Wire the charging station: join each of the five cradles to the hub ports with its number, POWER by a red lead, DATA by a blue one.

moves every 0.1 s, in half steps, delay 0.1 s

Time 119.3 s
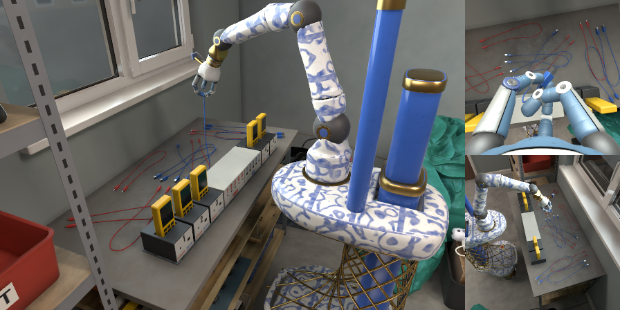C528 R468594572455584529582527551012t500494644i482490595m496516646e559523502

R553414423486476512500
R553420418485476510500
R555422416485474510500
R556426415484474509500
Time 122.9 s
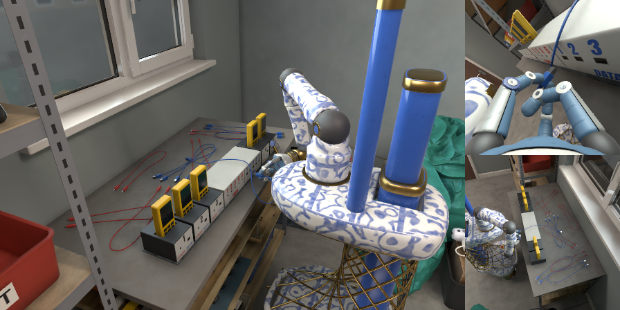C528 R524672533418509444490595531012t500494644i482490595m496516646e555588568

hold
R500500500
hold
R498500501
R490504503499502498500
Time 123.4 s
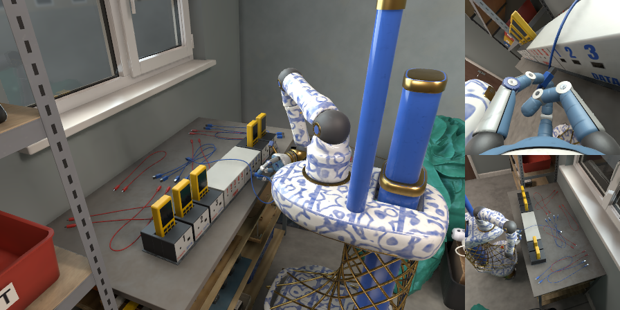C528 R523672533418510444490595531012t500494644i482490595m496516646e555588567

R483506504
R483504504
R488502505
R493500504
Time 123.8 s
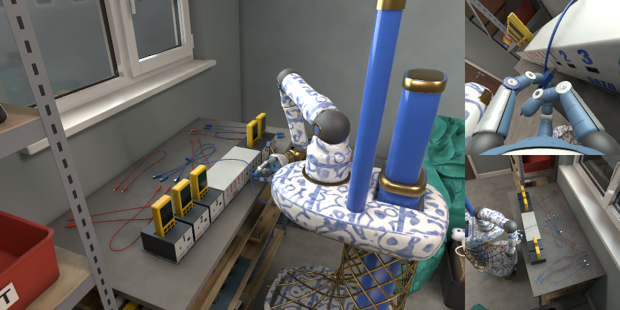C528 R520673535417510445491595530012t500494644i482490595m496516646e553589567

R494500502
hold
hold
hold
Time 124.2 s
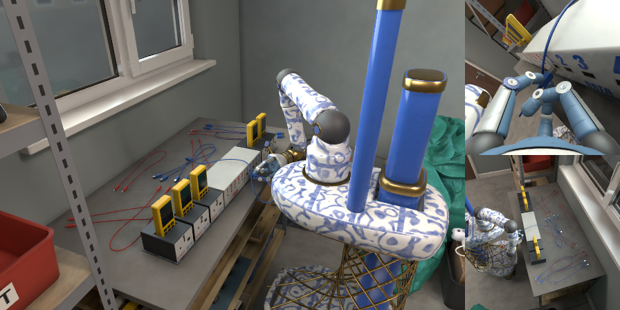C528 R519673535417510445491595530012t500494644i482490595m496516646e553589567

R498498501500500497500
R495498504500498497500
R493500504
R493500504
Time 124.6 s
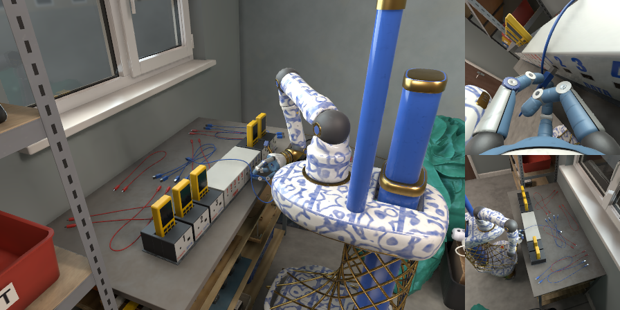C528 R518673536418511444492595530012t500494644i482490595m496516646e552588567

R493500504
R494498502
hold
R497500503
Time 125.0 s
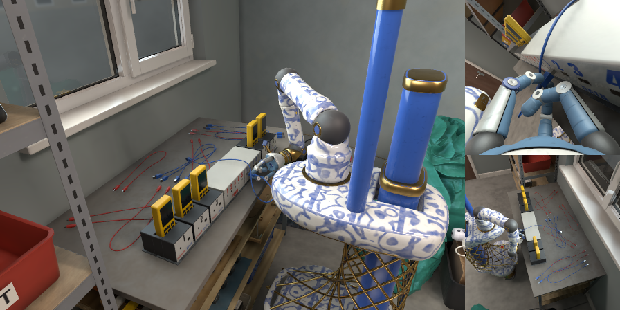C528 R517673536418511444492595530012t500494644i482490595m496516646e552588566

hold
hold
R496500501501500502500
R493500501505500503500
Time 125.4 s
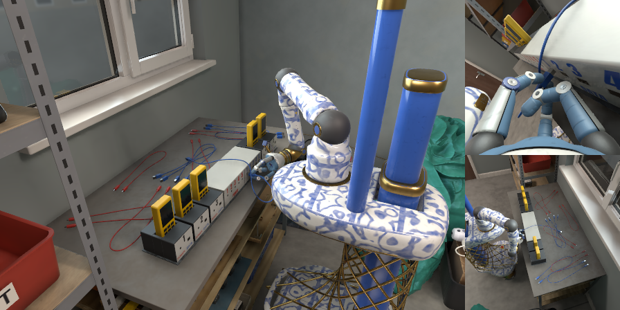C528 R517673536418511444492595530012t500494644i482490595m495515646e552588567

R490502503507500505500
R490502503507500505500
R491500502507500505500
R489500502505500503500
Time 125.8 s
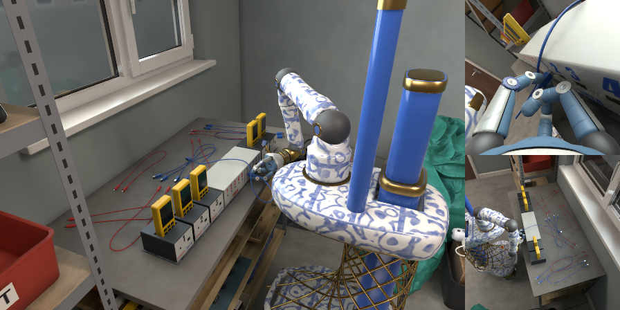C528 R516674537418511444488593535012t500494644i482490595m495515646e552588567

R489500502505500503500
R490500503
R490500503503500503500
hold
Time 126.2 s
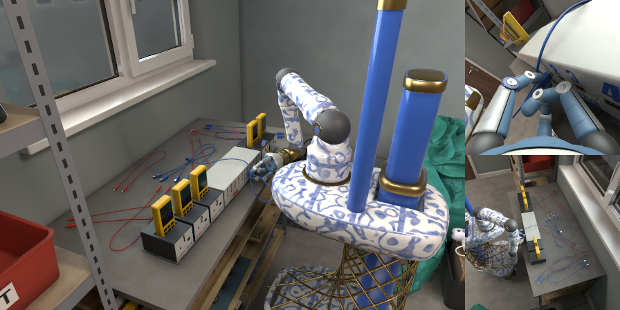C528 R516674537418511444487592537013t500493644i482490595m493514647e552588567

hold
R491500502495500504500
R490500503490500506500
R489502502492500507500
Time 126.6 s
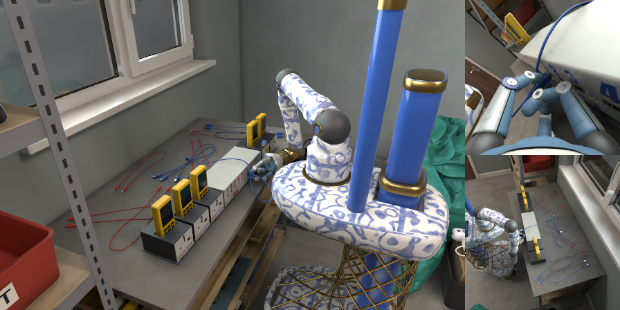C528 R515674537418507443485593534013t500493644i482490595m493513647e552590567

R489500502
R490500501501500502500
R490500501
hold
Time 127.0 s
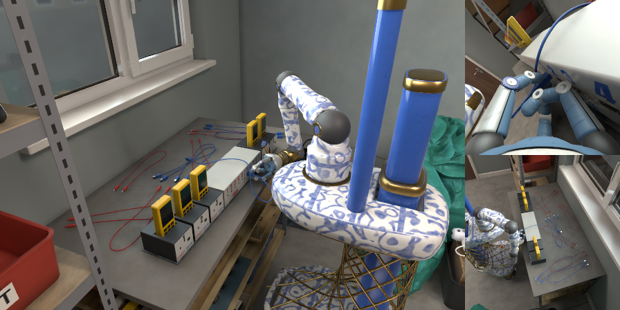C528 R515674538418506443483593534013t500493644i482490595m493513647e552591567

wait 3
R490500501
hold
hold
R496498498489502494500
R500496497481504487500
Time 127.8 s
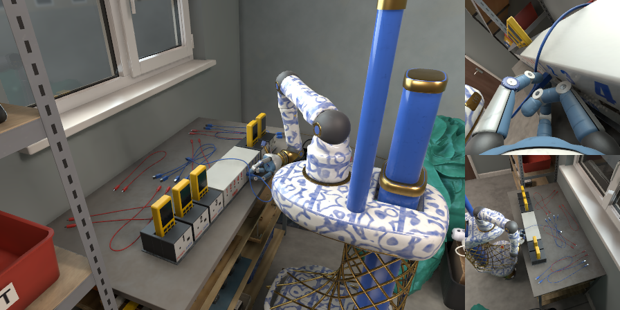C528 R515674538418506443484593533013t500493644i482490595m493513647e552591567

R500496497487502490500
hold
hold
Rt500492500m499496499
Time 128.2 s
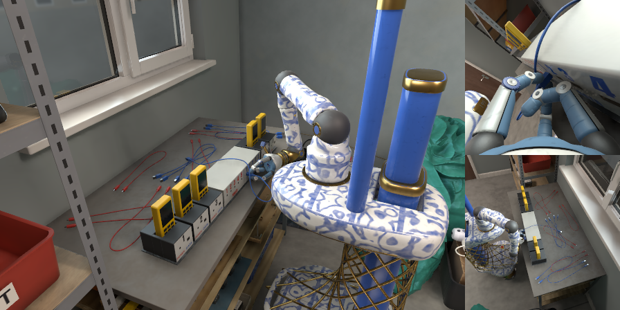C528 R515674537418506444490596526013t500494644i482490595m495515647e552590567

Rt500485499m493504500
Rt500484501m487501500
Rt500484500m484495499
Rt500483500m489494500
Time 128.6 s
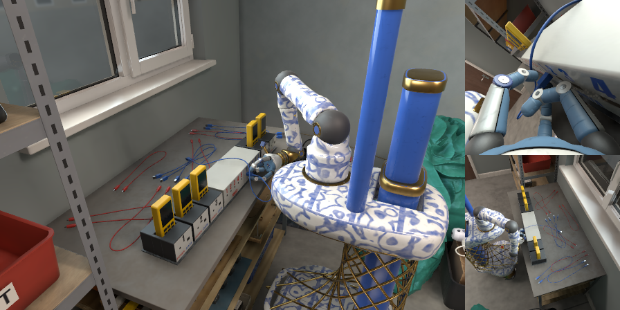C528 R514673537418506444490596525026t500479644i482490595m487516646e552590567

Rt500481500m500496501
Rm510497501
Rm514501501
Rm515503500
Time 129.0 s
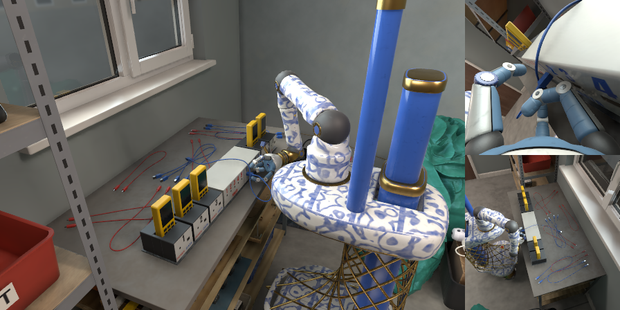C528 R515673537418506444490596525040t500459644i482490595m482513648e552590567

Rm517500497
Rm514496495
Rm506492494
R503498503m492491498
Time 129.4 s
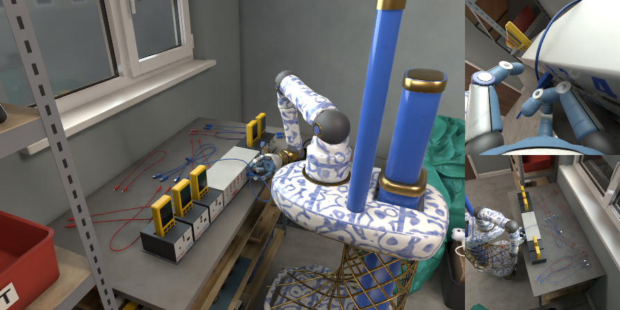C528 R515674537418506444490596525037t500458644i482490595m497516647e552590567

R518496508m481490500
R534492515m481490499
R552490524m482489498
R566488531m492494497
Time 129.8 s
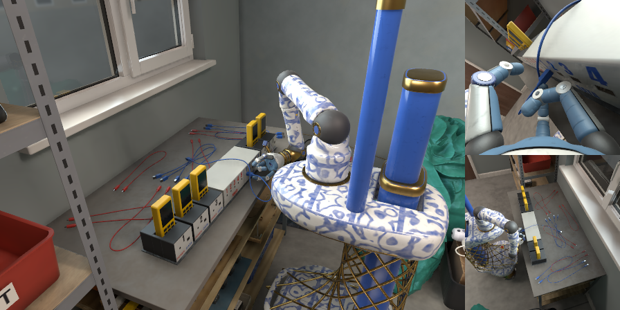C528 R520672540418506444490596525041t500458644i482490595m479507646e556590568

R582482543t500502499m505502500e567490511
R591472554t500503498m511505501e597480509
R579444548t500503498e590452497
R555418537t500503499m506502501e568430484
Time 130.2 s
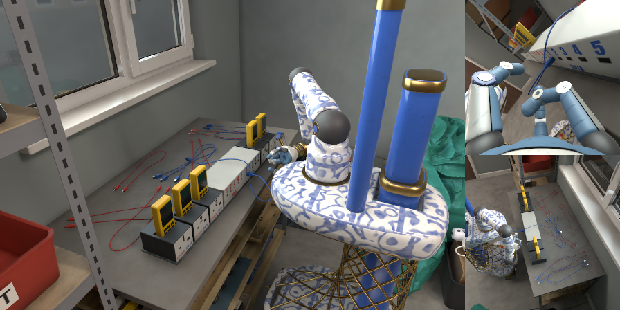C528 R538667549417506444490596525038t500460643i482490595m481508646e573584569

R534418524t500502499e540432479
R521436516e528450481
R509464508e519472489
hold
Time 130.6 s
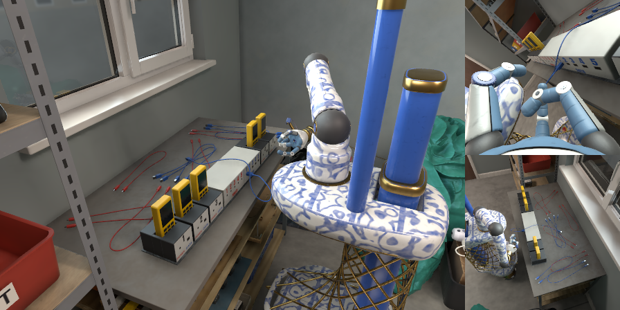C528 R545652554417507444490596526035t500463642i482490595m485509647e580572565

hold
hold
R476494502509504495500
R450488506521508487500
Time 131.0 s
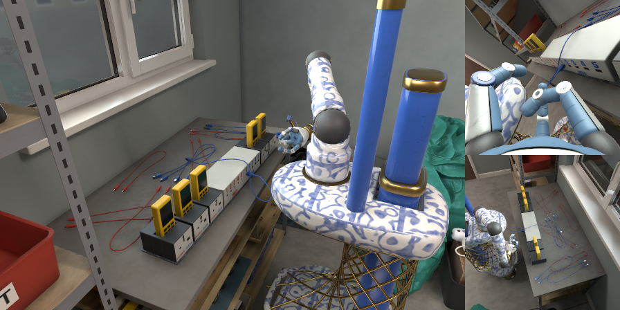C528 R544651554417507444490596526035t500463642i482490595m485509647e579570564

R424482510530514480500
R404480514537518473500
R391478517542520469500
R386480521542522466500
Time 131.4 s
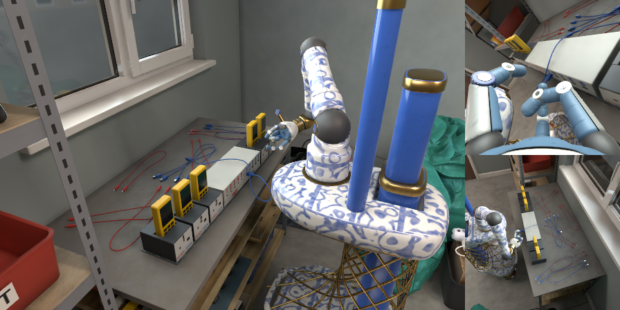C528 R526648557415533458510587548035t500463642i482490595m485509647e568550552

R386486524541524465500
R387492528538524465500
R388502535537522466500
R389510540535520467500
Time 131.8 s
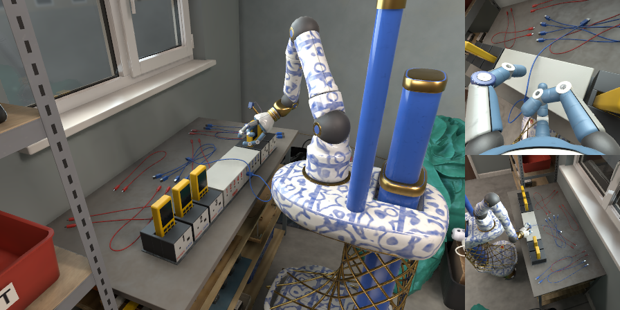C528 R502647564423562485538564567035t500463642i482490595m485509647e555537534

R392518543532520467500
R393522544531520468500
R394532546528522468500
R399540545528522468500
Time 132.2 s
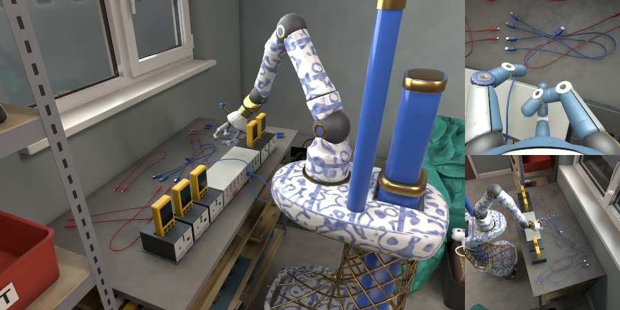C528 R479652575440579510560536571035t500463642i482490595m485509647e541538527

R400548544528520468500
R405552542526520469500
R417546535525518474500
R434536528521514479500
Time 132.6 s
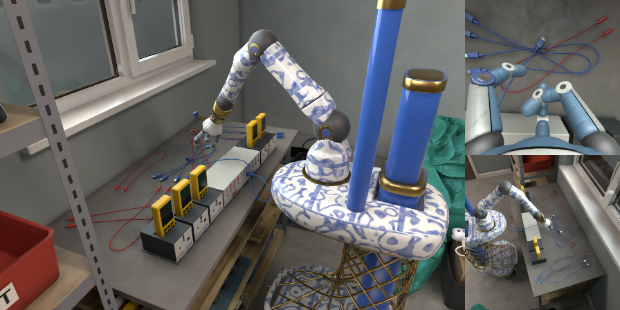C528 R459663584463587532575508565034t500463642i482490595m485509647e512555513

R452528520518510484500
R465524514514508488500
R481514508508506493500
hold
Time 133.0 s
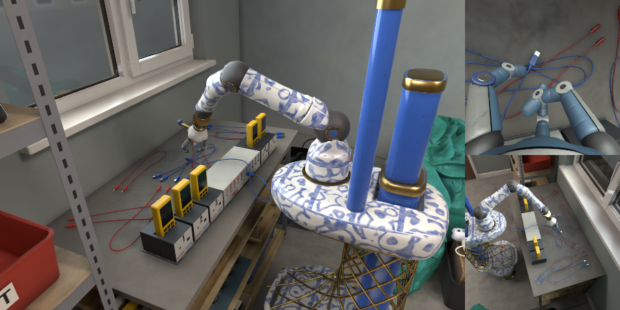C528 R450668589475587543580494560034t500463642i482490595m485509647e499570503

R501500502502500499500
hold
hold
Rm506496500
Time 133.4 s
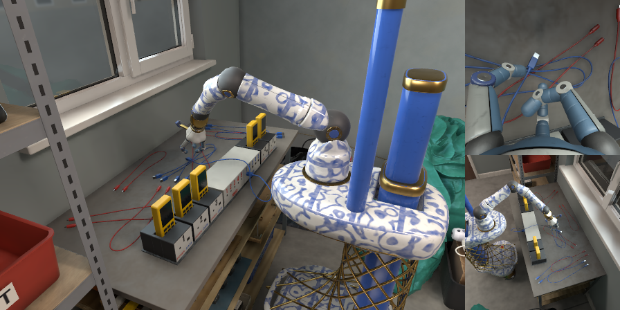C528 R450668589476587544580492560034t500463642i482490595m485509647e499570502

Rt500499500m511493497
hold
hold
hold
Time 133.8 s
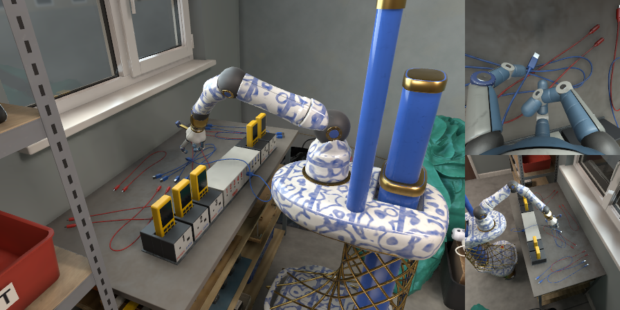C528 R450668589476587544580492560028t500462642i482490595m494503645e499570502

hold
Rt500500501
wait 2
R492512507502494499500
R485526516503488497500
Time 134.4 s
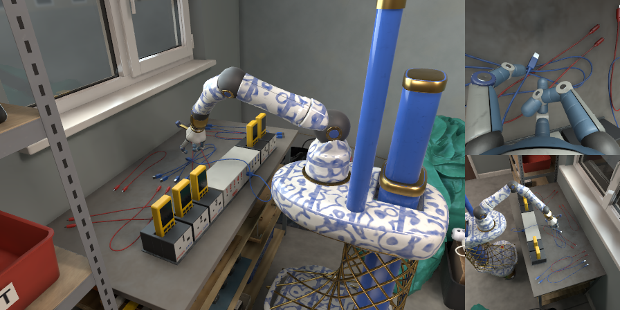C528 R449669589475586544579492561027t500462642i482490595m496502644e499571503

R483536520503486497500
R483536517502488499500
R489534512502492499500
R494528505
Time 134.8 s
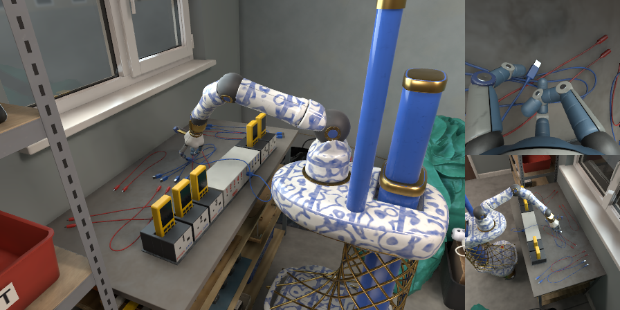C528 R446677593474586543573489567027t500462642i482490595m496502644e498578509

R498520501
R500514500
R500510500
R500508500
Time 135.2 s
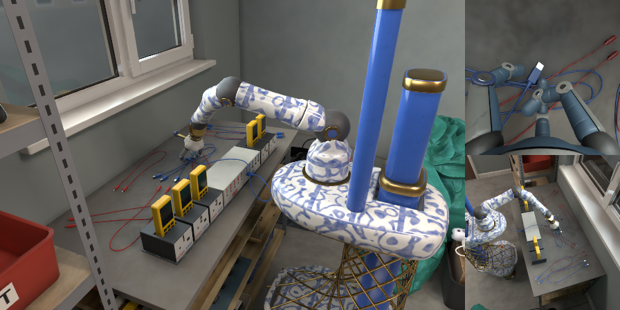C528 R446681593473586543573489567027t500462642i482490595m496502644e497580510

hold
hold
hold
R502502499500498500500
hold
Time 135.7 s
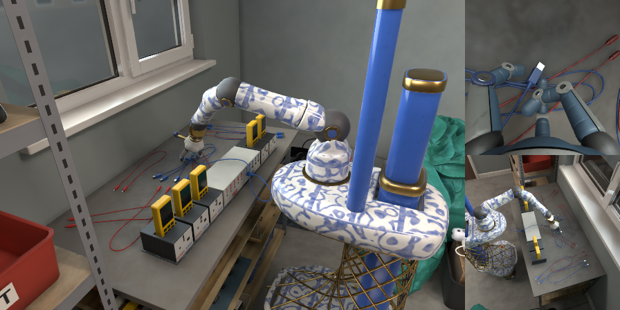C528 R446681593473586543573489568026t500462642i482490595m497502644e498580510

R503502500
hold
Rt500502498
Rt500503497
Rt500502497
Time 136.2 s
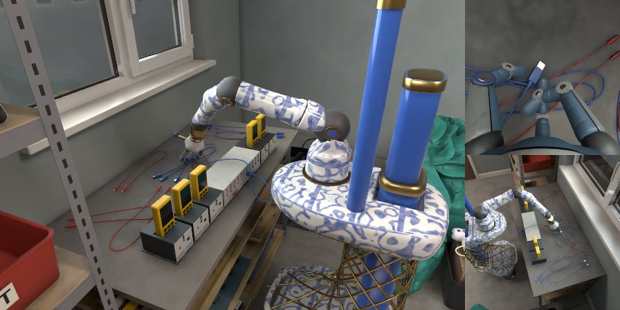C528 R446682593473586543572489568024t500464639i482490595m498502643e498580511

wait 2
Rt500518500
Rt500515505
Rt500516504
Rt500517502
